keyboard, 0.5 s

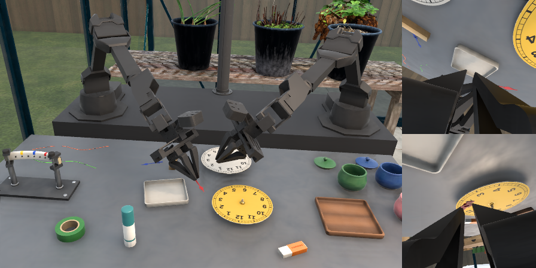R -2 492 724, 56 73 -39, 55 2 84, 10. L 60 470 770, -71 70 -2, 23 20 -95, 8. Camera 1387, 1 46 89, 100 -3 0

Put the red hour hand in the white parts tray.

R> a57 f7 w15 q19 l4 x3 L> a68 r5 w79 k6 q1 l2 z6
